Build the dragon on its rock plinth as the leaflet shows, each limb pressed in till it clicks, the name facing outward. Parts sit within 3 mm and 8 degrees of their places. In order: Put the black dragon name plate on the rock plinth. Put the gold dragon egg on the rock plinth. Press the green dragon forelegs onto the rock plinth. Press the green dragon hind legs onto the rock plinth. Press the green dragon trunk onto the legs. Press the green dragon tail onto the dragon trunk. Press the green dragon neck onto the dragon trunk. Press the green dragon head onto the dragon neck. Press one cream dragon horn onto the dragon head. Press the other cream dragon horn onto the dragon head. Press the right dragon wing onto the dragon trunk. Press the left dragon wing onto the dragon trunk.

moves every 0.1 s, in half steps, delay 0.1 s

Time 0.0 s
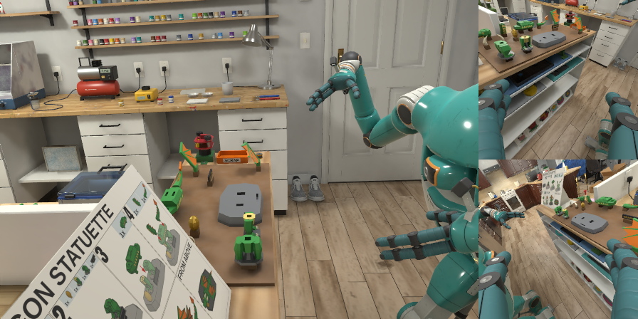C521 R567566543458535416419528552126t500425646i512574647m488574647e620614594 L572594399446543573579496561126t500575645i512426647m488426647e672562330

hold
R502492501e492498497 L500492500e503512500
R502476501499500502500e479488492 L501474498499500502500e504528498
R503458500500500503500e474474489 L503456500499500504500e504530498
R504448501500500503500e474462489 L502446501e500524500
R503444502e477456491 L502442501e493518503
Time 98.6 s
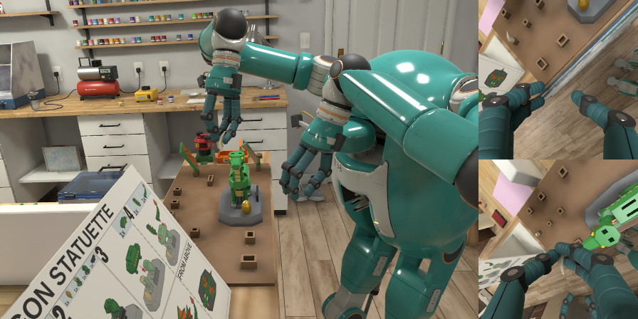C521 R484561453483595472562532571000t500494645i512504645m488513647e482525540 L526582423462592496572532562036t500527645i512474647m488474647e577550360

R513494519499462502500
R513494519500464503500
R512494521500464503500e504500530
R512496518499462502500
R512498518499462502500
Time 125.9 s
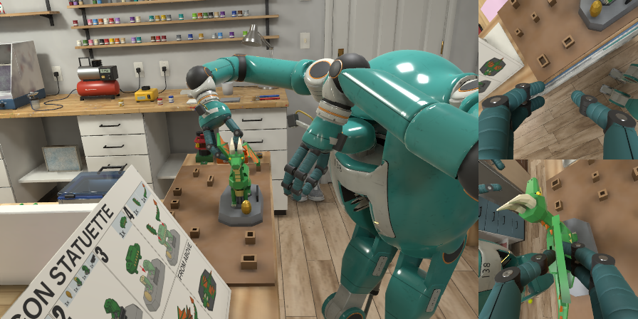C521 R487584485531575442412546511001t500489644i512507647m488508647e497544588 L526582423462592495557527577036t500527645i512474647m488474647e578548360

R478466531t500492500i500510499m500510499 L500500500513466502500
R468448548t500489501i500514500m500514500 L500500500513468502500
R462438557503502500500t500491502i500512501 L500500500513468502500
R472452544512512501500 L500500500513468502500
R485474524522524501500 L500502500512470501500
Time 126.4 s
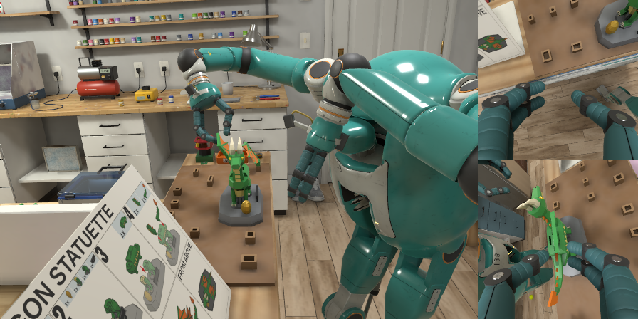C521 R480572496530576442412546514026t500478645i512521646m488521646e501539592 L526582423462592496529517594036t500527645i512474647m488474647e578549359

R495488514524528500500t500499500 L500502500507480500500
R500492514522530501500
R500496517522532501500
R501498520522532501500 L500500500500500500500
R502500518520532499500
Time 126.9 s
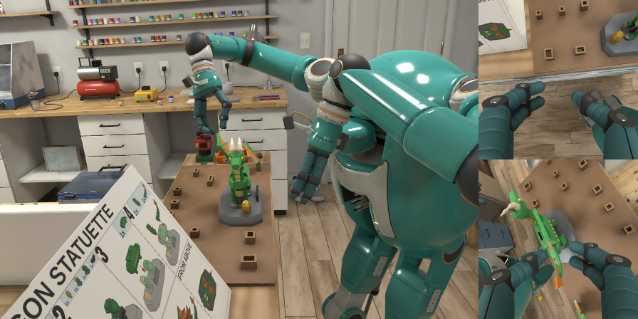C521 R479569501515587453421539546029t500477645i512522646m488523646e504533593 L526582423462592495518512598036t500527645i512474647m488474647e577550360

R502500518517534500500
R505502521514534500500
R505504523513534499500
R504506525514536498500
R507508525512536496500
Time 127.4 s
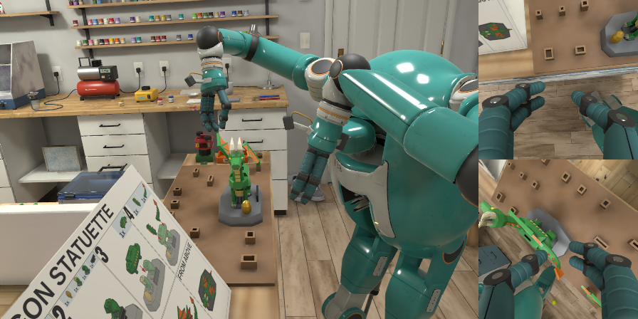C521 R480570507502593463441531574029t500477645i512522646m488523646e508529595 L526582423462592495518512598036t500527645i512474647m488474647e577550360

R507508525511536498500
R506508526510536497500
R506510529507536497500
R509512529505536496500
R509512529506538495500
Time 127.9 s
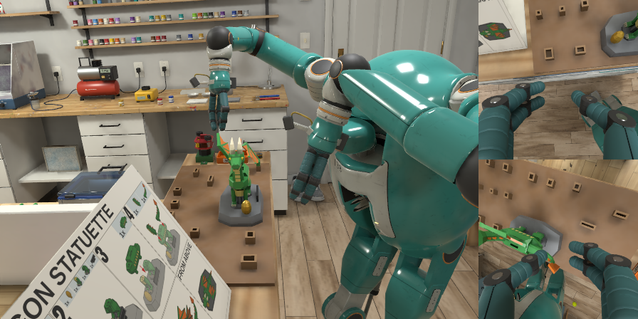C521 R481572514494596472471525592029t500477645i512522646m488523646e513525598 L526582423462592496518512598036t500527645i512474647m488474647e577550360

R506512529505538493500
R506512529505536493500
R510512531503536492500
R510512531501536491500
R508512530501536491500
